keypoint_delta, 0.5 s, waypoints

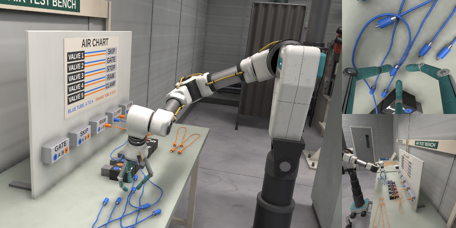R -101 568 1074, -8 95 30, -98 -13 14, 34, tips 0 -24 199, 20 12 200, -20 11 200. Base. Camera 607, 2 26 97, 100 -7 0

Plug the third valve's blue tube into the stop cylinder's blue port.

R501524500503501500494499500t500500500i500500500m500500500 B500500500
